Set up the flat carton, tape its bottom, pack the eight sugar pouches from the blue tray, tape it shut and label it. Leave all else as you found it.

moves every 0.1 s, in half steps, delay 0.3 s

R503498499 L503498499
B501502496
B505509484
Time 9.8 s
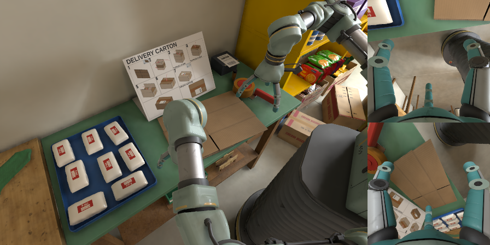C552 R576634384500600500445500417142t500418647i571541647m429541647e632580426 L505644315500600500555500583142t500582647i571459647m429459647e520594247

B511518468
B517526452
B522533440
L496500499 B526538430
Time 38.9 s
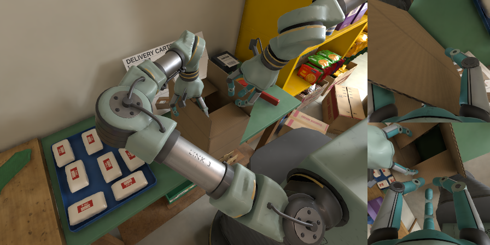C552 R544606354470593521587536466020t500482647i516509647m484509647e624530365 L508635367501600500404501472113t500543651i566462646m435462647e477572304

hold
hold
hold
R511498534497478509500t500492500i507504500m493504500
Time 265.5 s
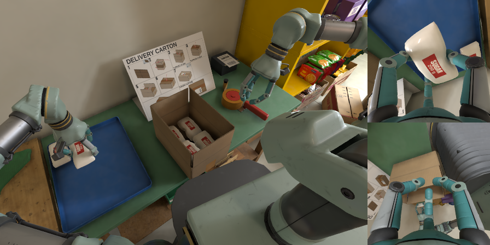C552 R559623370465591476487470406020t500482646i516509647m485509647e644570355 L420647336502600504414504448062t500543647i530481647m469480647e405589263

L622422550506496494500
L622428550508496494500
L627438550508496494500
L629452550506496496500e555468583
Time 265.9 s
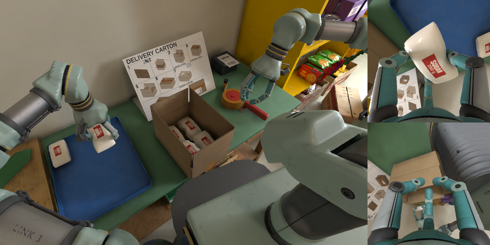C552 R559623370465591476487470406020t500482646i516509647m485509647e644570355 L438635345504600507416507447063t500543647i531480647m468480647e410582273

L632464552506496496500e562472588
L635478555506496496500
L637486555506496496500
L639496556506496496500
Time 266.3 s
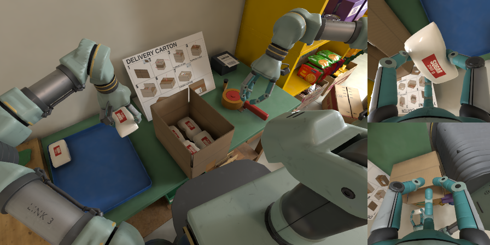C552 R559623370465591476487470406020t500482646i516509647m485509647e644570355 L458627353506599511417511445063t500543647i531480647m468480647e416577285

L639496556
L639498556506498496500
L638498554506498496500
L629498550506496496500
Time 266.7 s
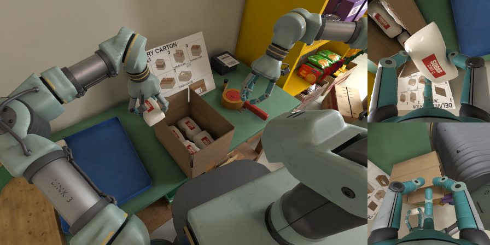C552 R559624370465591476487470406020t500482646i516509647m485509647e644570354 L479625362508599514419514444063t500543647i531480647m468480647e427574299

L614498545506496496500
L586498533
L558496521
L533496510
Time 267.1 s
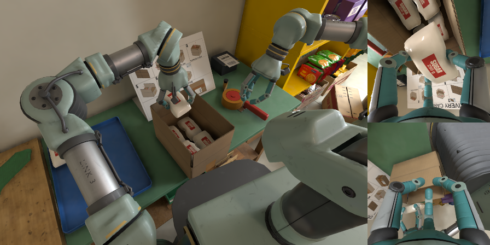C552 R559624370465591476487470406020t500482646i516509647m485509647e644570354 L500625371509598516420517443063t500543647i531480647m468480647e441573313

hold
hold
hold
L499496497
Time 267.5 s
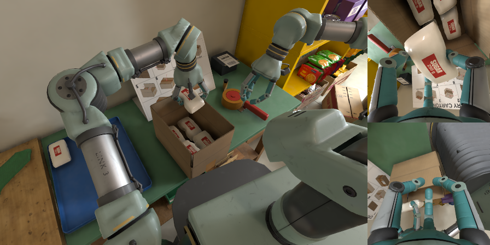C552 R559624370465591476487470406020t500482646i516509647m485509647e643570354 L510625375510598518420518442063t500543647i531480647m468480647e450574319

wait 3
L498496495
L496496494
hold
hold
L497496497
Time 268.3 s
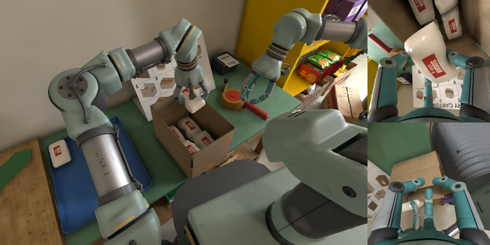C552 R559624370465591476487470406020t500482646i516509647m485509647e644570354 L510625376510598518420519442063t500543647i531480647m468480647e451574319

hold
hold
L499538497
L500582500
L501622503
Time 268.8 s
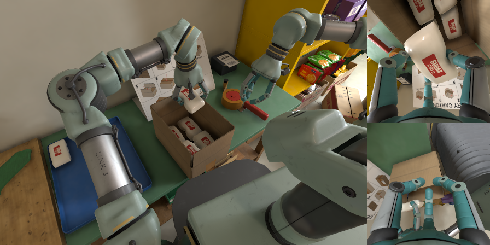C552 R559624370465591476487470406020t500482646i516509647m485509647e644570354 L509625376510598518420519442063t500543647i531480647m468480647e450574319

L501636504
L501636504
L501632504
L502620507
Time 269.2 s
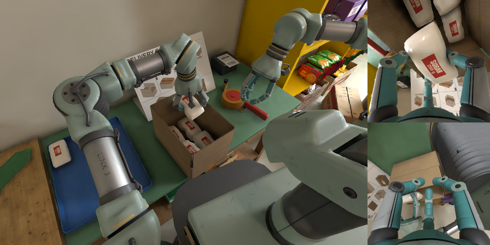C552 R559624370465591476487470406020t500482646i516509647m485509647e644570354 L510637376510598518420519442063t500543647i531480647m468480647e449580321

L500602511
L501582515
L499564515
L500544511
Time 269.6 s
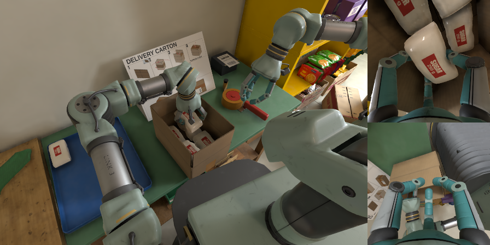C552 R559624370465591476487470406020t500482646i516509647m485509647e644570354 L510658378510598518420519442063t500543647i531480647m468480647e448593324

L497528508
L499514504
hold
hold
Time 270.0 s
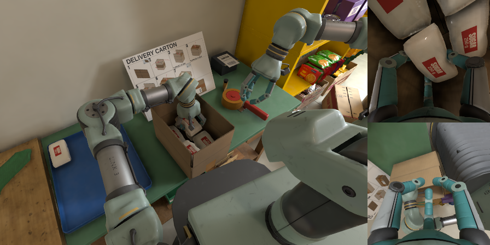C552 R559624370465591476487470406020t500482646i516509647m485509647e644570354 L510669380510598518420519442063t500543647i531480647m468480647e449601326

hold
hold
L499498496
L499500496t500499500i502501500m498501500
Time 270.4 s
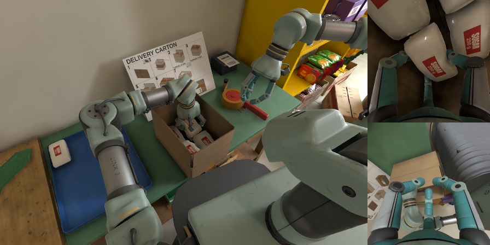C552 R559624370465591476487470406020t500482646i516509647m485509647e644570354 L510670381510598518420519442062t500543647i531480647m469480647e449603326

L499498496t500505500i509497500m491497500
L499496497t500511500i516493500m485493500
L499492497t500510499i516493499m485493499
L499490497t500508499i511494499m489494499
L498480493t500503499i505497499m494497499
L500468489t500501500i502499500m498499500
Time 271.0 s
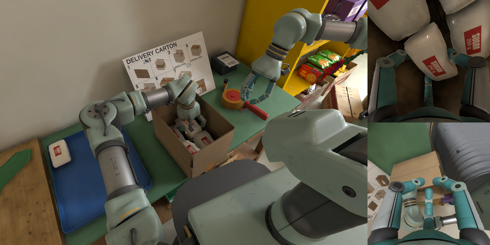C552 R559624370465591476487470406020t500482646i516509647m485509647e644570354 L510671381510598518420519442077t500549647i538477647m461477647e449603326

L499444480
L498420476
L498392476
L497370480e498414482
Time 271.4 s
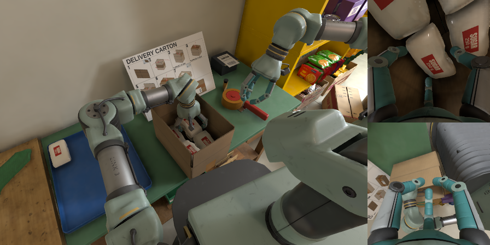C552 R559624370465591476487470406020t500482646i516509647m485509647e644570354 L510669380510598518420519442097t500556646i549472646m451471646e449602326

L500356483e505406480
L495352485e508402477
L486360486
L467376486
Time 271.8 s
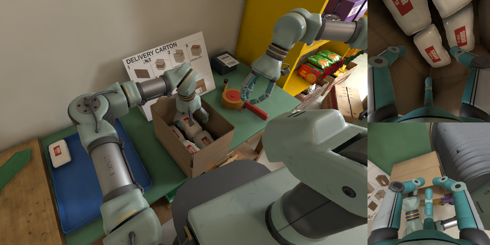C552 R559624370465591476487470406020t500482646i516509647m485509647e644570354 L510655377510598518420519442098t500557646i549472646m451471647e448593324

L431412484499502502500
L397448480499502504500
L370480479496502505500
L355496478495500507500
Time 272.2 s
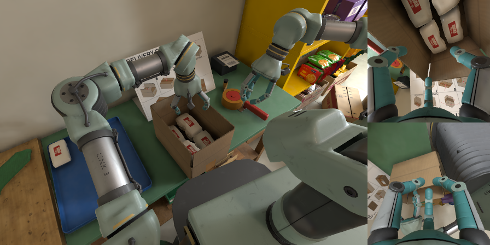C552 R559623370465591476487470406020t500482646i516509647m485509647e644570355 L508633376510598518420519442097t500557646i549472646m451471647e448578320

L351500478495500507500
L349502478495500507500
L349502478495502507500
L347502477495502507500
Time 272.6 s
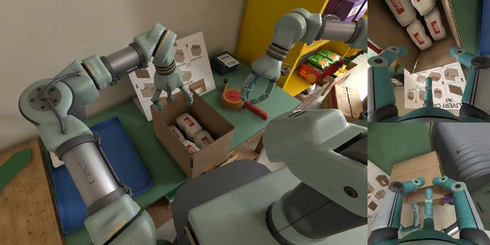C552 R559624370465591476487470406020t500482646i516509647m485509647e643570355 L491627373508598517420516443097t500557646i549472646m451471647e438575311

L347506477497502508500
L349508478497500508500
L352514475497500508500
L353520473495500507500
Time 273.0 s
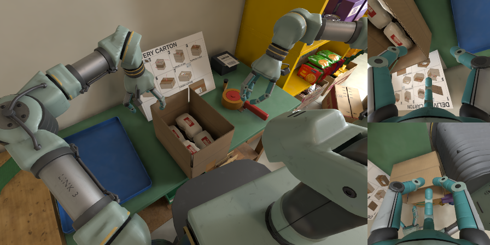C552 R559624370465591476487470406020t500482646i516509647m485509647e644570354 L467628370505599514419512443097t500557646i549472646m451471647e428575301

L355528472495500507500
L353534471495500507500
L356538470495500507500
L356540470
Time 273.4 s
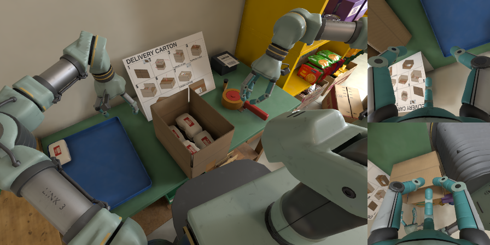C552 R559623370465591476487470406020t500482646i516509647m485509647e644570354 L441630366501599512418508443097t500557646i549472646m451471647e419578290

L356540470498500506500
L356540470497500508500
L356540470497502508500
L358540470497502508500
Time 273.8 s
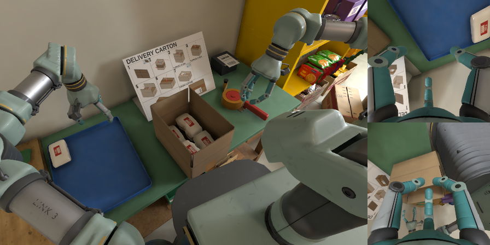C552 R559623370465591476487470406020t500482646i516509647m485509647e644570355 L422636362499599510418505443097t500557646i549472646m451471647e415581285

L358540469498502506500
L362544470495500507500
L376554473
L399570479498500506500
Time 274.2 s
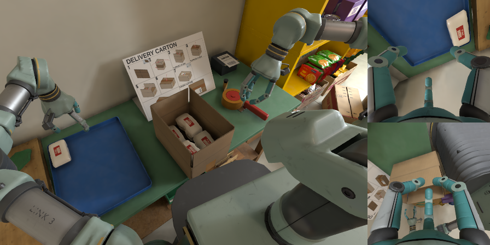C552 R559623370465591476487470406020t500482646i516509647m485509647e644570355 L399642357496600509417502444097t500557646i549472646m451471647e412585282

L433584485
L464592489
L486580493
L497560497
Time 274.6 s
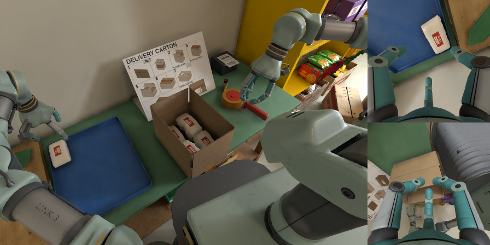C552 R559623370465591476487470405020t500482646i516509647m485509647e644570355 L379651353494600507417499444097t500557646i549472646m451471647e412591285

L501534498
hold
hold
L503498497
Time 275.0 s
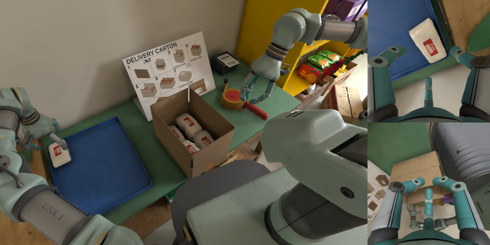C552 R559623370465591476487470406020t500482646i516509647m485509647e644570354 L374665352493600507417498444097t500557646i549472646m451471647e411600286

hold
hold
L508528494500498500500t500503500i503498500m497499500
L514558490498498499500
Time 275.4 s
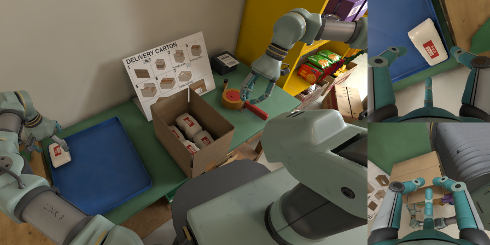C552 R559623370465591476487470406020t500482646i516509647m485509647e644570354 L374666352493600507417498444097t500557646i549472646m451471647e411600286

L514574490t500503500
L513564494m499499500
L514540503
L521522507
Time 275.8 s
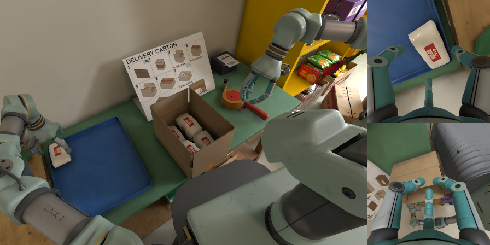C552 R559623370465591476487470406020t500482646i516509647m485509647e644570354 L375671352493600506418497444102t500559647i551470646m449471647e411602285

L524512511
L522514510
L520516509
L519518511t500498500
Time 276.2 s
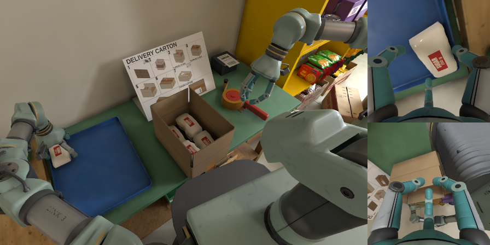C552 R559623370465591476487470406020t500482646i516509647m485509647e644570355 L377678352493600506418497443104t500560647i552470646m448470647e410606285

L519514511
L518510509t500496501
L515506505
Lt500495501
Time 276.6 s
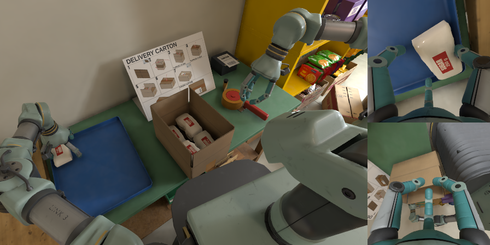C552 R559623370465591476487470405020t500482646i516509647m485509647e644570355 L380681354492600506418497443106t500563646i552470646m448470647e411607286

Lt500494501
hold
hold
Lt500499500i492505500m507504500
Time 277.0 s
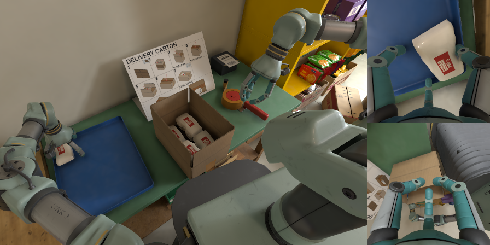C552 R559623370465591476487470406020t500482646i516509647m485509647e644570355 L381681355492600506418497443106t500563646i552470646m448470647e411608287

L503500497i489506500m510506500
L499500496i489506500m510506500
L498500495t500499500i490506500m510506500
L494500494t500499500i490506500m510506500
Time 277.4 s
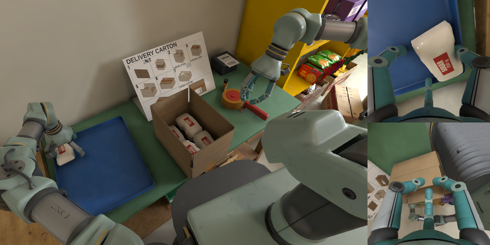C552 R559623370465591476487470406020t500482646i516509647m485509647e644570355 L381681355492600506418497443099t500561647i548472646m452472647e411608287

L492500493i490506500m510506500
L490500492t500493500i498502499m503502499
L490500492t500487500i493504498m507504498
L490500492t500482499i488507496m512507496
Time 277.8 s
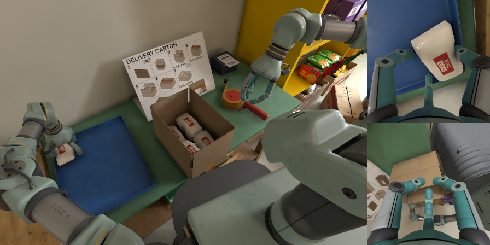C552 R559623370465591476487470406020t500482646i516509647m485509647e644570355 L381681355492600506418497443079t500561646i535480647m464479647e411608287

L492500493t500482498i484509495m516509495
L494500494t500483498i486508496m514509496
L494500494t500484498i488508496m511508497
L494498494t500485498i489508496m510507497
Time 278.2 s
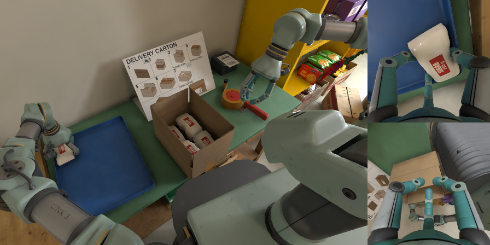C552 R559623370465591476487470405020t500482646i516509647m485509647e644570355 L380681354492600506418497443058t500550646i526484644m474484644e411608287

L492498493t500485498i489508496m510508496
L492498493t500485498i489509496m510508496
L492500493m510508496
Lt500486497i489509496m510509496
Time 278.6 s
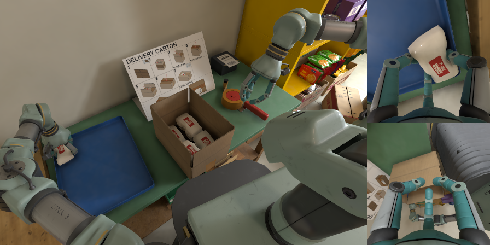C552 R559623370465591476487470406020t500482646i516509647m485509647e644570355 L379682354493600506418497443045t500543646i520486643m480486644e411608287

Lt500488497i490508496m509508496
Lt500490499i493507498m506507498
Lt500493499i496505499m503505499
Lt500495500i498504500m501504500
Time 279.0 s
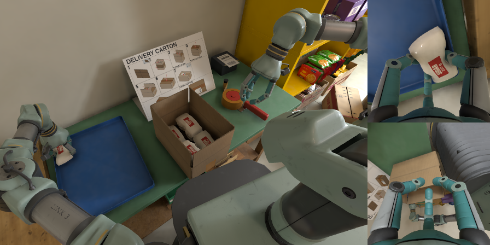C552 R559623370465591476487470406020t500482646i516509647m485509647e644570355 L378682353493600506418497443040t500540646i518487644m482487644e411608287

Lt500495499i498503499m500503500
Lt500496499i499503499m500503500
L499498496i499503500m500503500
L499488496t500496500i499503500m500503500
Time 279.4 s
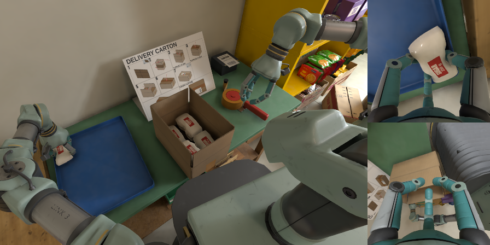C552 R559623370465591476487470406020t500482646i516509647m485509647e644570355 L378681353493600506418497443044t500541647i520486646m481486645e411608287

L499472496t500495499i498504499m501504499
L499440496
L504406499t500494499
L520382503
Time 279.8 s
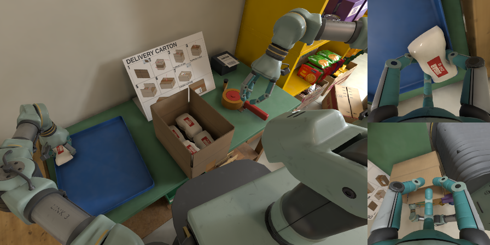C552 R559623370465591476487470406020t500482646i516509647m485509647e644570355 L377681353493600506418497443048t500543647i521485646m479484646e411608287

L541376504499500502500t500493499i497504499m503504499
L571388508499500504500
L599402514496498505500e513428500
L619414519t500495499i498504499m502503499
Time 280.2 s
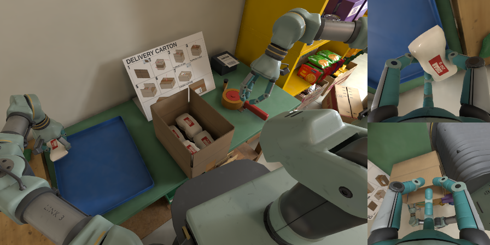C552 R558623370465591476487470406020t500482646i516509647m485509647e644570354 L378668353493600506418498443047t500543647i521485646m479485646e411602285

L629420520496498505500t500496499i499503499m501503499
L633420520496498505500m500502499
L636422519t500496500i500503500m500502500
L636422519497498503500i499503499
